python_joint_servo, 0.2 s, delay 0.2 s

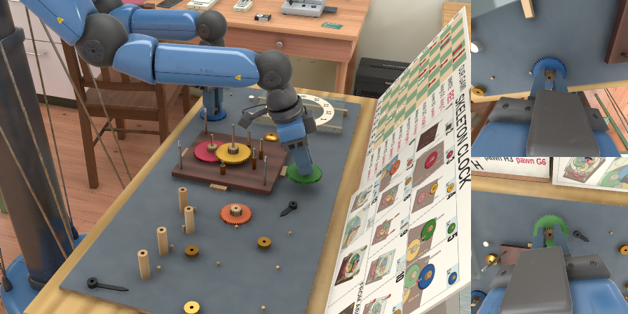R joints -13 34 53 1 -68 -3, 683 -84 70, 33 9 -94, 28 -96 0, 20. L joints -9 -5 103 1 -98 -11, 391 152 27, -1 0 -100, -34 -94 0, 19. Torso joints 801. Base. Camera 822 -965 685, -26 79 -56, 95 31 0
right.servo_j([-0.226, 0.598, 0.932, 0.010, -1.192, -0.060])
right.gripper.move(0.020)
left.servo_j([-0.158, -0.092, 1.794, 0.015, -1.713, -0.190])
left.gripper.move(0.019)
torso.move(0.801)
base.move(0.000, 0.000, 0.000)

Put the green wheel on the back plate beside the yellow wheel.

right.servo_j([-0.302, 0.413, 1.377, 0.045, -1.459, -0.152])
right.gripper.move(0.000)
left.servo_j([-0.158, -0.091, 1.793, 0.016, -1.712, -0.191])
left.gripper.move(0.000)
